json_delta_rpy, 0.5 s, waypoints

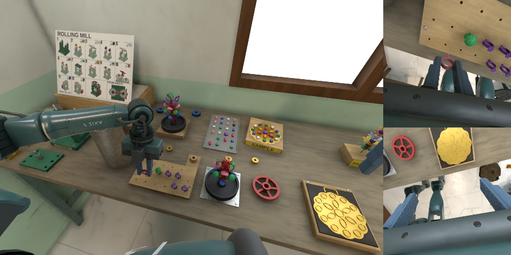R 377 -299 286, 0 0 -100, 0 -100 0, 110. L 373 255 79, -23 1 -97, 13 -99 -4, 22. Base. Head 16 41. Camera 110 23 546, 72 20 -66, 27 -96 0

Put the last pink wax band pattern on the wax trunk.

{"right": {"position": {"x": 0.1, "y": 0.0, "z": -0.1}}, "left": {"position": {"x": 15.7, "y": -128.7, "z": 58.0}, "rotation": {"roll": 7.8, "pitch": -14.0, "yaw": 29.1}, "grip": 0.19}}
